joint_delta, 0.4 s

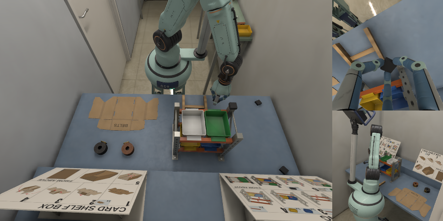R joints -48 17 128 -13 29 24, 228 281 126, 0 1 -100, 82 58 1, 26, tips 0 -17 145, 19 11 146, -21 12 145. Torso joints 249. Base. Camera 738 30 842, -52 -3 -86, -3 100 -2

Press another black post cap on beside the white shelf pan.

R603359488550636177486t500513494i479490489m521491489
